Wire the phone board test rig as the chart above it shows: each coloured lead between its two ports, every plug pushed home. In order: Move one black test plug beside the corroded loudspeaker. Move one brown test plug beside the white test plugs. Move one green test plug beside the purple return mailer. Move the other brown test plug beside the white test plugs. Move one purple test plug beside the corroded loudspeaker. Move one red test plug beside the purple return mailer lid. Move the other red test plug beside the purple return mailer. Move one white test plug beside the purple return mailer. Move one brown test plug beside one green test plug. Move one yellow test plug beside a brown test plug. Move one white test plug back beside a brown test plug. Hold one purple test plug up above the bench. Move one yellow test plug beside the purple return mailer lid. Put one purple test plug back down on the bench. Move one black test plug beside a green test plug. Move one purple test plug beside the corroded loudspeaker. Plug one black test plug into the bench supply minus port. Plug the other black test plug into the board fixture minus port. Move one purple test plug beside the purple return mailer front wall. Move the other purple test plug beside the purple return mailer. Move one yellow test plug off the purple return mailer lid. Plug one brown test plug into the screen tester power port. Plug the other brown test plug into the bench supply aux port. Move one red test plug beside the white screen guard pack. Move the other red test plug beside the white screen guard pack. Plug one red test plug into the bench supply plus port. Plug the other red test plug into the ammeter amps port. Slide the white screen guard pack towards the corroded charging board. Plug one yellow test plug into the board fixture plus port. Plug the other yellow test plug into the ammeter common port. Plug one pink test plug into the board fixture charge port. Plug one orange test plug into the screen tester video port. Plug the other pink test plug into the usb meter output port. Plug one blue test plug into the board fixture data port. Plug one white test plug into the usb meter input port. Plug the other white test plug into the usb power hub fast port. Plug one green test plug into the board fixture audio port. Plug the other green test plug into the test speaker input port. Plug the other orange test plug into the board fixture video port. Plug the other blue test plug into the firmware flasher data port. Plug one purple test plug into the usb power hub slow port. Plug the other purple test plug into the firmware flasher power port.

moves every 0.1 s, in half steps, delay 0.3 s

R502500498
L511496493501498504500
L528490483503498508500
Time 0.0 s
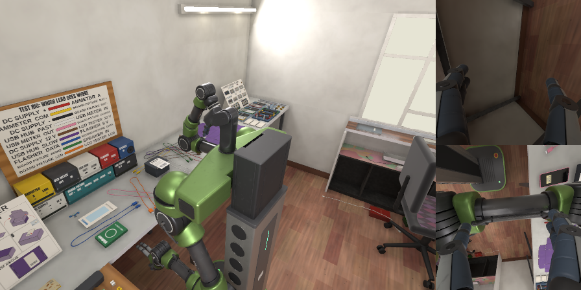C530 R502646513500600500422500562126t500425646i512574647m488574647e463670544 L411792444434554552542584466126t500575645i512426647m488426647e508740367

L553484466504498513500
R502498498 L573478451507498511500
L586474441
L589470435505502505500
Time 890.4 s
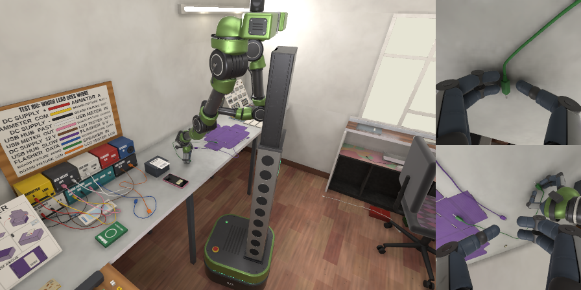C530 R482698621472596510426485435025t500478630i512521631m488521631e570643595 L452743600506600496518503598025t500521630i512478632m488480631e486634530

L509512491m500505498
L507512493t500502502i500499501m500499501
Lt500506504
Lt500508505m500497502
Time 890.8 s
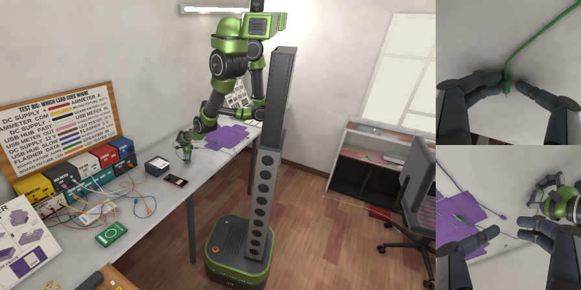C530 R482698621472596510426485435025t500478630i512521631m488521631e570643595 L453743600506600496514503599017t500517628i512483630m488483630e487635528

Lt500509505i500496502
Lt500509506i500496503
Lt500510506i500495503m500498501
Lt500503505i500501502m500503500
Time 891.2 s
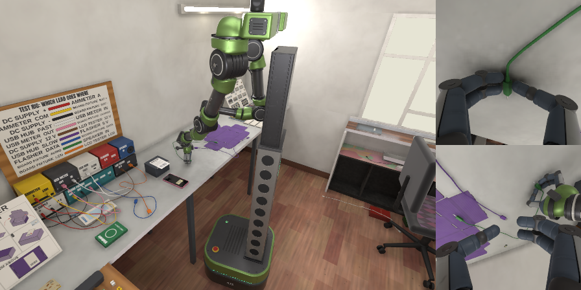C530 R482698621472596510426485435025t500478630i512521631m488521631e570643595 L453744599506600496512503599013t500514626i512485629m488483630e487634529

Lt500499503i500503501m500505500
Li500504501
Lt500498502i500504501m500505500
Lt500498502i500504501m500505500
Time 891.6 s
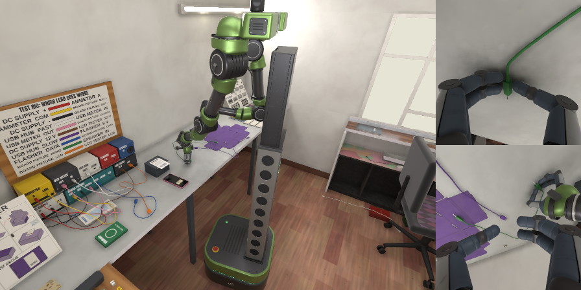C530 R482698621472596510426485435025t500478630i512521631m488521631e570643595 L453743599505600496512503599014t500514627i512484630m488483631e487634528

Lt500502502i500499501m500501500
L503510490t500500501i500501499m500502498
Lt500497498i500503498m500504497
Lt500495498i500504498m500505497
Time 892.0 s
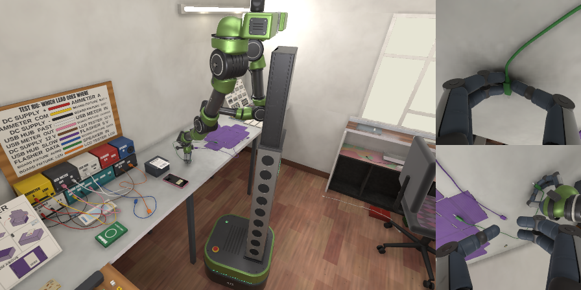C530 R482698621472596510426485435025t500478630i512521631m488521631e570643595 L453743600505600496512503599007t500512627i512487630m488488631e487634529

hold
Li500504499
hold
hold
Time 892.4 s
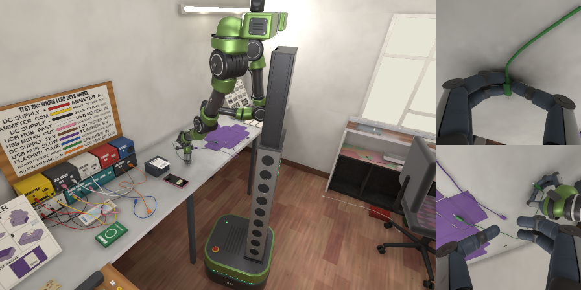C530 R482698621472596510426485435025t500478630i512521631m488521631e570643595 L453744600506600496512503599006t500511626i512488628m488489630e487634529

R504502502498514502500t500502499i500499499m500499499 L505500493
R507508509498526502500t500505498i500496499m500496499 L505494493
R512514518496542503500t500502499i500499499m500498499 L505488493
R517520526496550503500t500505498i500496499m500496499 L503482494
R524526535495558505500t500499501i500500501m500500501 L502478498
